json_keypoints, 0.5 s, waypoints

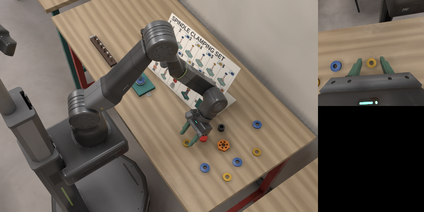R 380 -252 902, -52 4 -86, 7 100 0, 54. Base. Camera -123 -792 2249, 31 46 -83, 83 -56 0
{"arm": {"points": [441.4, -256.6, 1005.2, 377.1, -289.2, 902.4, 382.0, -215.4, 902.6]}, "base": [0.0, 0.0, 0.000]}

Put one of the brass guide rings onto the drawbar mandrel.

{"arm": {"points": [442.0, -255.8, 970.8, 378.1, -289.0, 867.9, 382.5, -215.2, 867.9]}, "base": [0.0, -0.1, 0.000]}
